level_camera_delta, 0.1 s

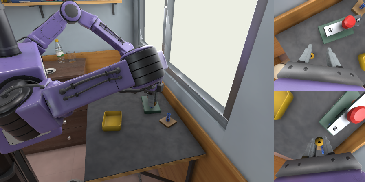R 71 461 686, 1 100 0, 51 0 86, 26. L 6 460 908, 34 93 -16, -42 0 -91, 48. Base. Camera 558, -1 50 87, 100 2 0

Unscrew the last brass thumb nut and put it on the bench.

R499526461501574501489 L538471438500500500500 B500500500
